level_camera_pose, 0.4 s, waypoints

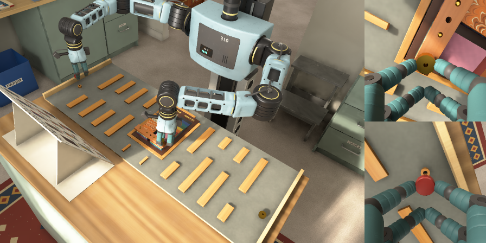R -400 781 1036, 0 100 0, -44 0 90, 18, tips 18 -17 131, 19 17 131, -19 6 127, -19 -6 127. L -7 797 682, 0 100 0, 19 0 98, 17, tips 19 17 130, 19 -16 131, -19 -7 127, -19 5 127. Base. Camera 862, 5 71 70, 100 -6 0
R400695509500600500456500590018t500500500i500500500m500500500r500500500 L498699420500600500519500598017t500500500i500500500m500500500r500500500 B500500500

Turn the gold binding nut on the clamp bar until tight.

R400695509500600500456500590003t500510497i500483493m500495498r500505498 L495699417500600500596500528002t500491497i500515493m500505497r500495498
